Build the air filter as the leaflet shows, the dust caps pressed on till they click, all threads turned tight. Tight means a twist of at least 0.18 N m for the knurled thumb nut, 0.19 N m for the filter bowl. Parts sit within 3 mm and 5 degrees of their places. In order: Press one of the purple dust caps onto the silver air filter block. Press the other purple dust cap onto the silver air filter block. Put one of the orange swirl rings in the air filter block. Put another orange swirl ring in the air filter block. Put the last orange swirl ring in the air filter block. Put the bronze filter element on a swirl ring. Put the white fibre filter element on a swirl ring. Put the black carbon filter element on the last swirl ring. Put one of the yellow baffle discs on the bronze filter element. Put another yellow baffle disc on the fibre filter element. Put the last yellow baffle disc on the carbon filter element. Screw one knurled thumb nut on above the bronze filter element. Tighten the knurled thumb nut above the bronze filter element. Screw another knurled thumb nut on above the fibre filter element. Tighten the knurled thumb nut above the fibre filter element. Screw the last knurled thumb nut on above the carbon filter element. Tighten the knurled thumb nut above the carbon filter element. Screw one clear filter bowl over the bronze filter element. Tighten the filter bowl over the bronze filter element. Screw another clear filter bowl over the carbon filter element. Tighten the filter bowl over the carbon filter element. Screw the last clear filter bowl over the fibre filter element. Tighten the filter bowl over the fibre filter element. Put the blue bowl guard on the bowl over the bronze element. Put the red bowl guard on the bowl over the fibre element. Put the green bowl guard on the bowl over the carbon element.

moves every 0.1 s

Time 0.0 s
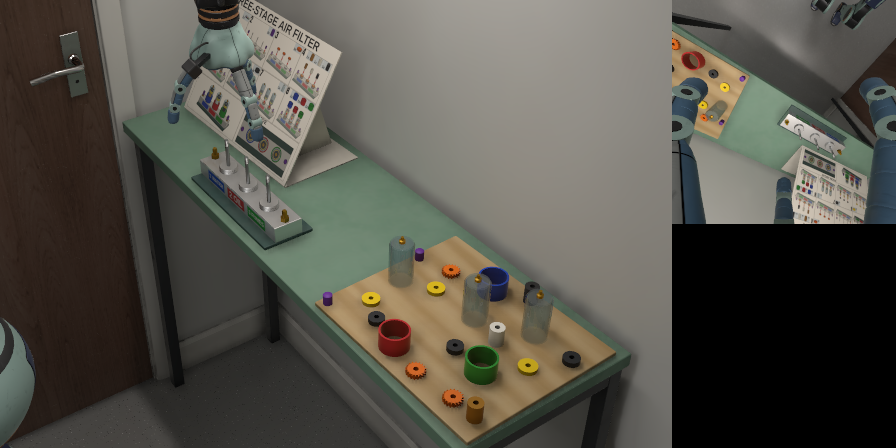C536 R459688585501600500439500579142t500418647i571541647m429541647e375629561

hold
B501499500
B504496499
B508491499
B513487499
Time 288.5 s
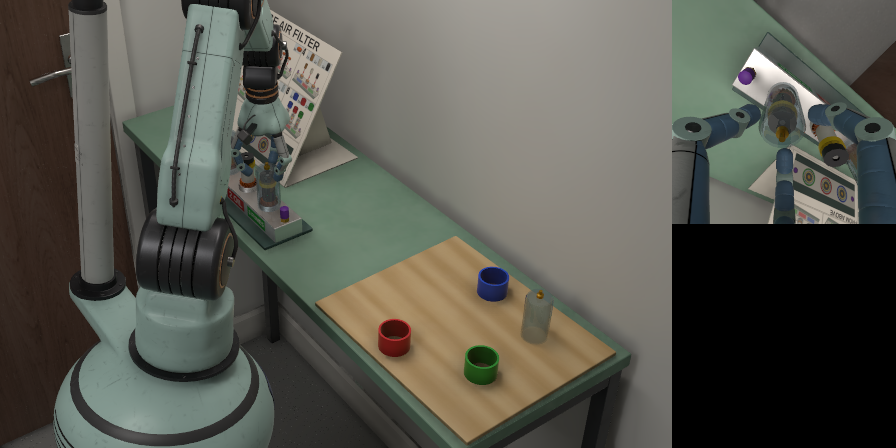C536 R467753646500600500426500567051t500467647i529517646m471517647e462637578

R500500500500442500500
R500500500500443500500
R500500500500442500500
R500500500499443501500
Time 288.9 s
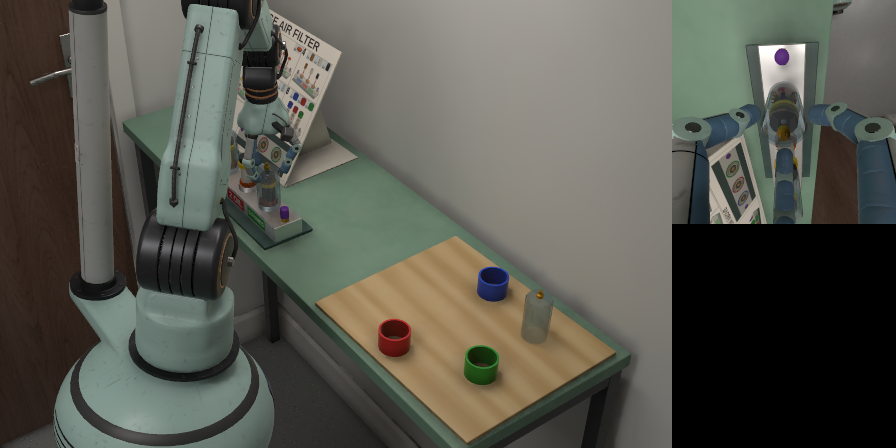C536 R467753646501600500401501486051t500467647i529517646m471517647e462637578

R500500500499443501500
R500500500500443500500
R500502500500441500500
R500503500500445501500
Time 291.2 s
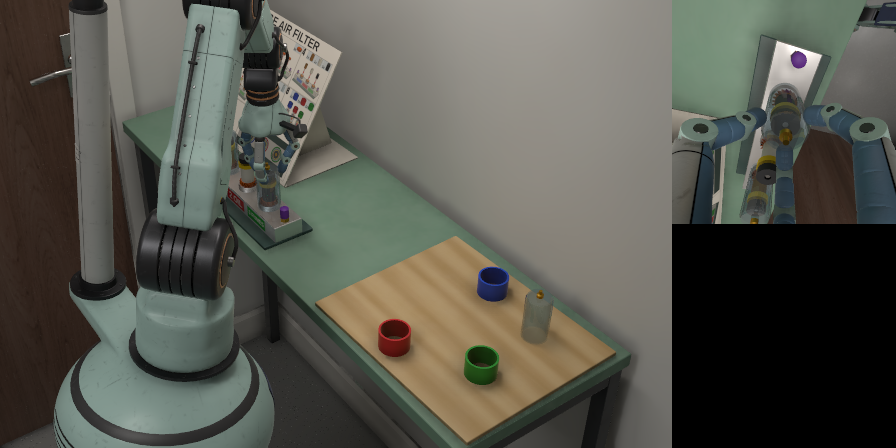C536 R468754646500600500403500476040t500473647i526514646m477514646e462637578

R499500500500556499500
R499500500500555499500
R499500500500556500500
R499500500500556500500
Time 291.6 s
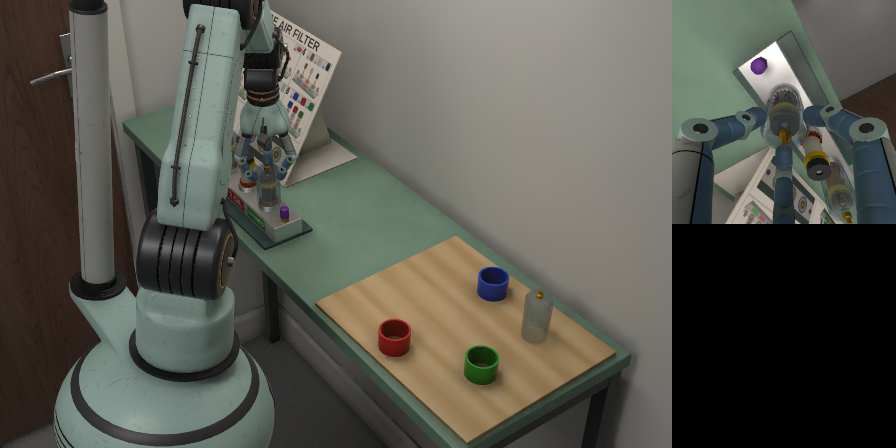C536 R468754646500600500417500556040t500472647i526514646m476513646e462637579

R498500500500556499500
R498500501500555499500
R498500501501555499500
R499500501501556499500t500515494i485493494m516492493
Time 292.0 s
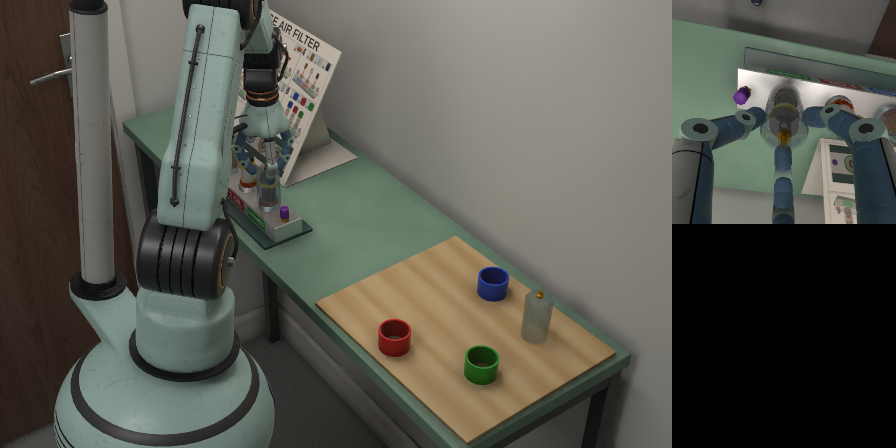C536 R468754646501600500475501597040t500472647i525514646m476513646e462637578

R499500501501556500500
R499500502500556500500
R499499502500556500500
R499499502501556499500
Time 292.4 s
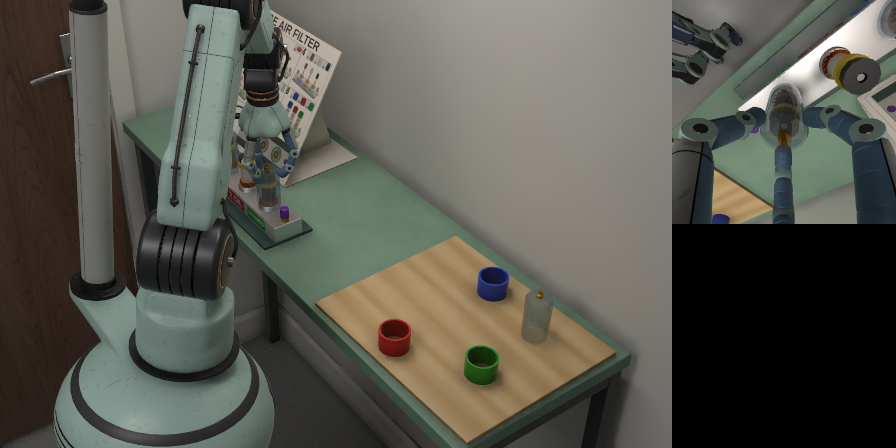C536 R468754646500600499564500577040t500472647i524514646m475513646e462638579

R499500502501556499500
R499500502500555499500
R500499502500555500500i486491494
R500499502501556499500
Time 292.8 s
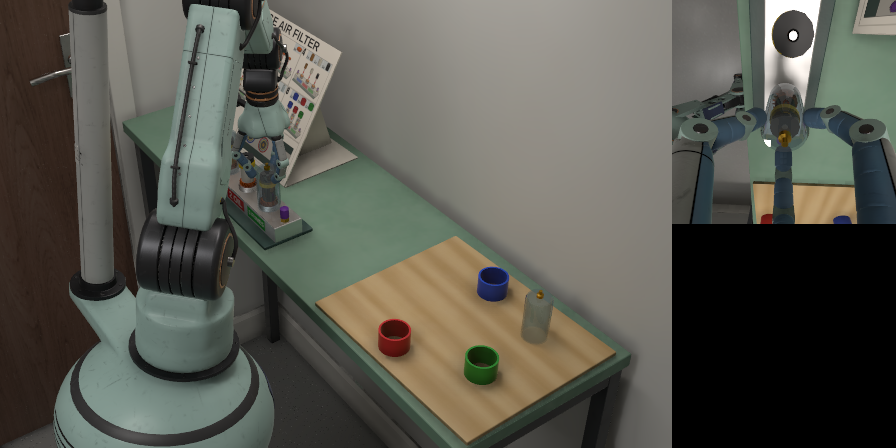C536 R467755646500600500600500504040t500473647i524515646m475514646e462638579

R500499502501556499500
R500499501500555499500
R500499501500555500500
R500499501500555500500
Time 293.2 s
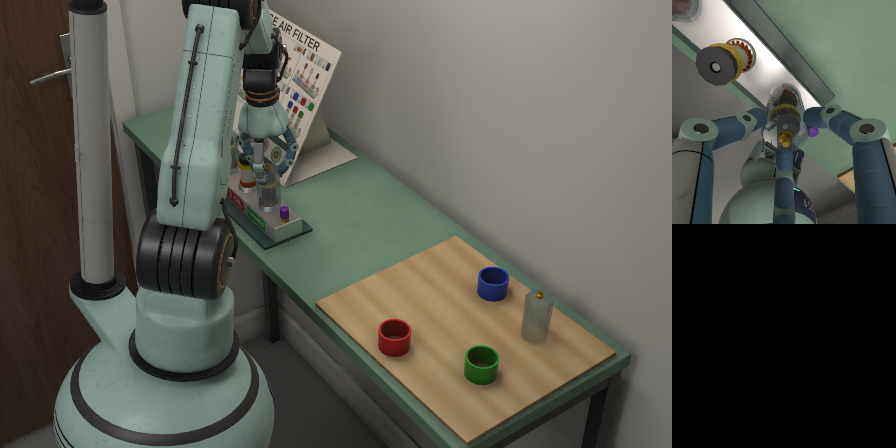C536 R467755646500600500569500428040t500473646i525515646m475514646e462637579

R500499501500556499500
R500499501500551499500
R500499500500532499500
R500499500500512500500
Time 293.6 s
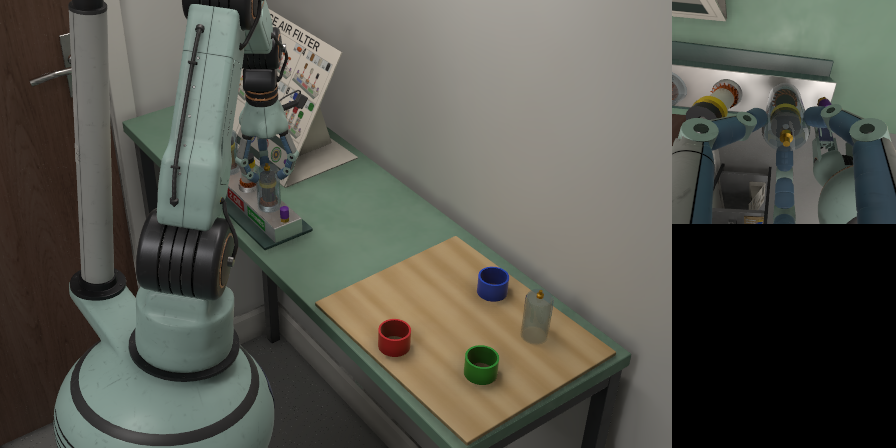C536 R467755646501600500517500402040t500474646i525515646m476515646e462638579

hold
Rt500513495i484490493
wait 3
R500498500
hold
hold
Rt500510497i487493496m513492495
R500498500500498500500t500503499i496497499m504497499
R500498500500490500500t500499500i501500500m499501500
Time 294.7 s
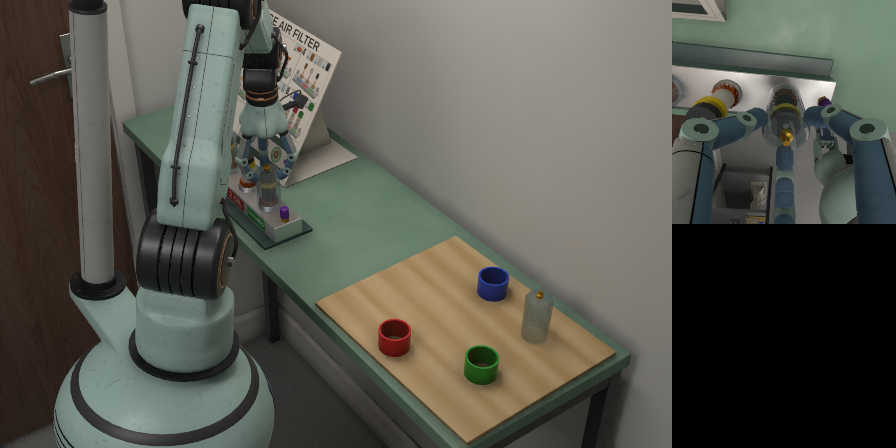C536 R467755646500600500518500402041t500473647i526515646m476515646e462638579

R500497500500479500500t500497500i503501500m497502500
R500496500500463500500t500496500i504502500m497502500
R500497500500450501500
R500499500500445501500t500497500i501500500
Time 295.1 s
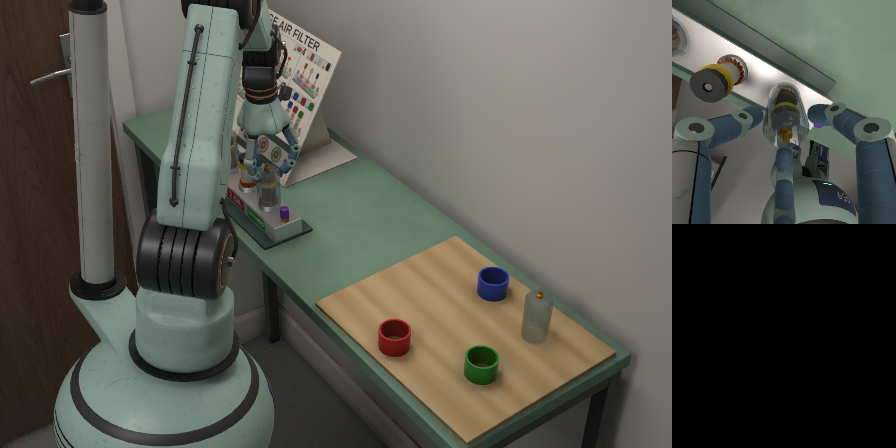C536 R467753646500600500564500424049t500469647i529517647m472517647e462637578

R500500500500443501500t500498500
R500500500500443501500m499500500
R500501500500443501500
R500502500500443500500
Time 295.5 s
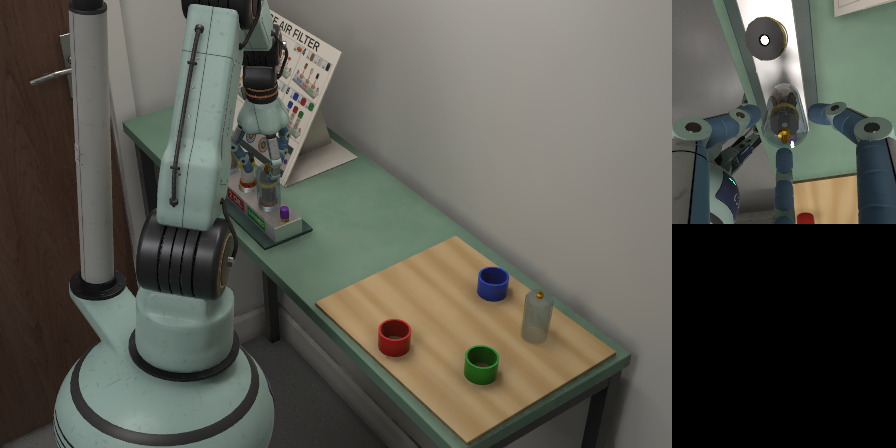C536 R467753646500600500600500498051t500467647i530517647m472517647e462637578

R500504500500447500500
R500503500500467500500
R500501500500488500500
hold
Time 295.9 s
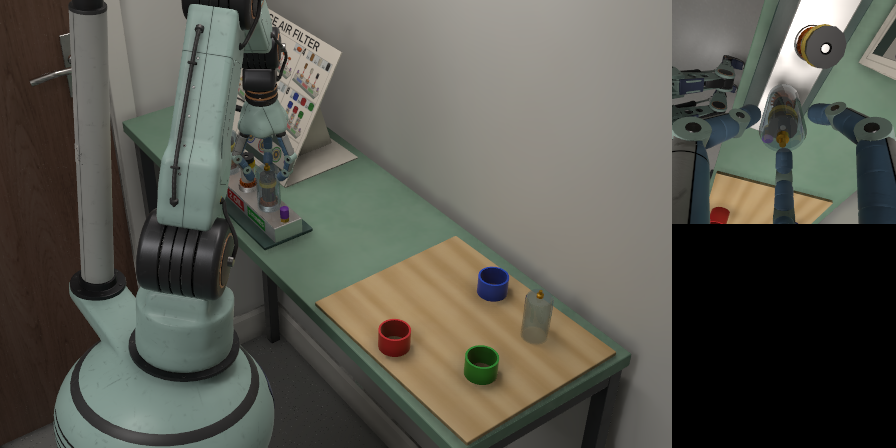C536 R467754646501600500588499548051t500467647i530517647m471517647e462637578

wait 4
R501501499
hold
R500500500
hold
hold
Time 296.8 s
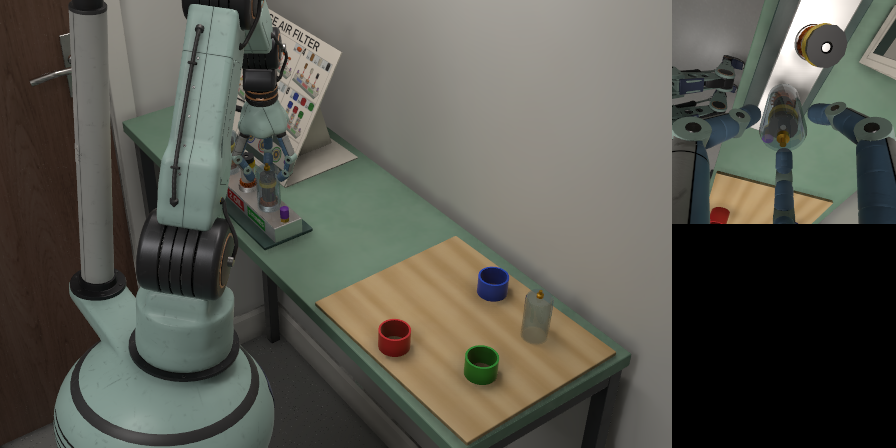C536 R467754646501600500588499547051t500467647i530517647m471517647e462637578

Rt500506500i495498500m505497500
hold
Rt500506500i495498500m505497500
Rt500501500i495497500m500500499
